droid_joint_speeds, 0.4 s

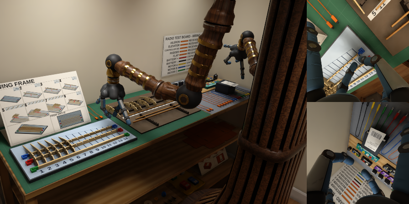R joints 36 -3 5 122 1 -78 -110, 518 -622 1008, 49 -42 -76, 42 88 -22, 37, tips 0 -29 163, 146 0 157, 0 28 163, -146 0 158. L joints 28 7 -12 99 0 -103 74, 568 397 858, 2 4 -100, 0 -100 -4, 10, tips 0 15 179, 145 0 159, 0 -15 179, -146 0 157. Torso joints 535. Base. Camera -478 1077 1483, 67 -62 -40, -66 -75 5

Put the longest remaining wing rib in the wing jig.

[0.00, 0.00, 0.00, 0.00, 0.00, 0.00, 0.00, 0.81, 0.000, 0.000, 0.000, 0.000, 0.000, 0.000, 0.000, 0.000, 0.000, 0.000, 0.000, 0.000, -0.37, 0.00, -0.20, 0.01, 0.03, -0.04, 0.58, 0.95, 0.000, 0.000, 0.000, 0.000, 0.000, 0.000, 0.000, 0.000, 0.000, 0.000, 0.000, 0.000, 0.000, 0.000, 0.000, 0.000]
